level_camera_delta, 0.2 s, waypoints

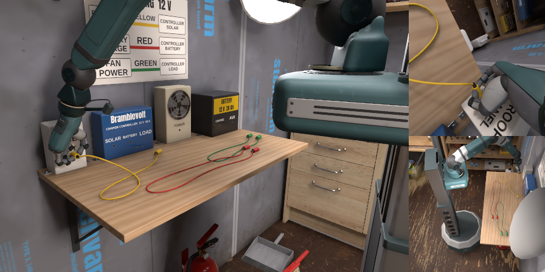R -347 271 736, 2 80 59, -58 49 -65, 3, tips 18 34 106, 18 58 108, 6 46 62. Base. Camera 322, 0 27 96, 100 -1 0

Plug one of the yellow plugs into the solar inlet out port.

R498514508500499499497t501508496i501491495m500500500
